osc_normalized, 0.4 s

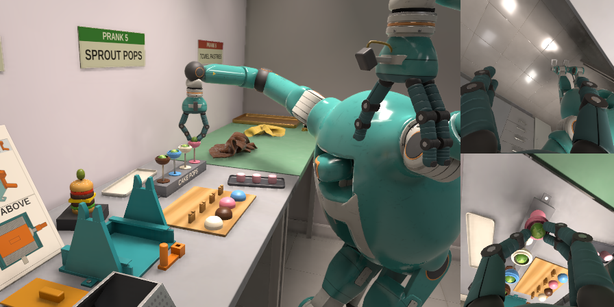R 401 -501 986, 1 0 -100, -99 17 -1, 19, tips 0 -19 146, 12 17 147, -12 17 147. L 345 398 1166, 0 0 -100, 0 -100 0, 126, tips 0 75 145, 12 -74 147, -12 -74 147. Base. Camera 758 812 1283, -35 -90 -26, -94 35 3

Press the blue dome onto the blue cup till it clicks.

[0.000, 0.000, 0.000, 0.000, 0.000, 0.000, 0.59, 0.000, -0.010, 0.000, 0.000, 0.010, 0.000, 0.000, 0.018, 0.000, 0.000, 0.000, 0.000, 0.000, 0.000, 0.000, -1.00, 0.000, 0.000, 0.000, 0.000, 0.000, 0.000, 0.000, 0.000, 0.000, 0.000, 0.000, 0.000]
